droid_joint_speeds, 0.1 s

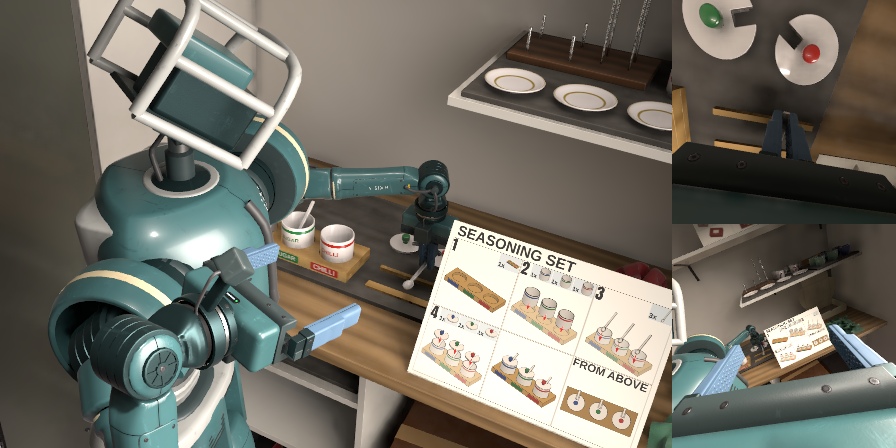R joints 48 48 31 132 -62 89 19, 278 -225 569, 45 88 -15, 88 -47 -11, 110. L joints -18 52 28 93 -128 94 62, 303 575 58, 3 4 -100, 97 -25 2, 7. Torso joints 503. Base. Camera 476 -875 1089, -21 81 -55, 96 28 4

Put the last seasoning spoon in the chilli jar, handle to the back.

[0.02, 0.01, -0.01, -0.01, 0.00, -0.01, 0.01, 0.00, -0.94, -0.35, 1.13, 0.96, -0.17, 0.26, -0.14, 1.00, -0.005, 0.000, 0.000, 0.00]
